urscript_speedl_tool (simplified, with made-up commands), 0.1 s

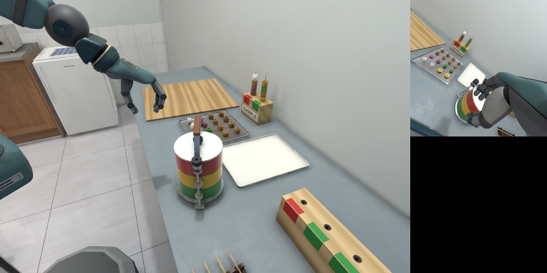R -168 269 513, 0 100 0, 97 0 24, 40, tips 15 19 124, 24 74 125, 6 74 125. Base. Camera 1382, -1 58 81, 100 2 0

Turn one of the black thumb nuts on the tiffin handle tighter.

halt
